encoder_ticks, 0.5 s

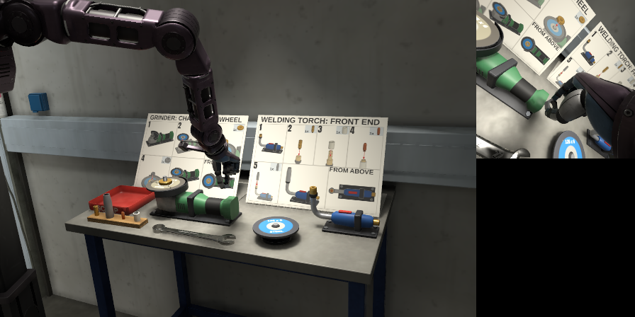R joints 12 85 -78 86 -41 -17 148, 289 -519 134, 0 0 -100, 94 -35 0, 9, tips 13 25 104, 13 55 105, 6 38 52, -9 35 47, -18 35 43. Torso joints 940. Base. Camera -854 -672 550, 95 9 -29, 7 -99 -7
2186,3021,1163,3027,1577,1857,3732,9,13,25,104,13,55,105,6,38,52,-9,35,47,-18,35,43,940,0,0,2048

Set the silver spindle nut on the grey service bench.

2141,3006,1189,2969,1414,1873,3897,0,14,36,101,14,43,102,6,38,53,-8,35,48,-18,35,43,940,0,0,2048
